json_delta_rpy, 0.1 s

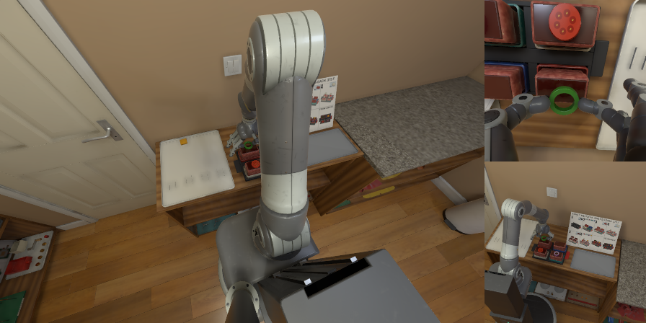R 512 -85 102, 0 0 -100, 5 100 0, 40, tips 0 -34 158, 30 100 174, 0 29 160, -30 100 174. Base. Camera 5 132 790, 51 -19 -84, -34 -94 0

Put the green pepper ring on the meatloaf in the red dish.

{"arm": {"position": {"x": -0.9, "y": -1.7, "z": -1.8}, "grip": 0.17}}
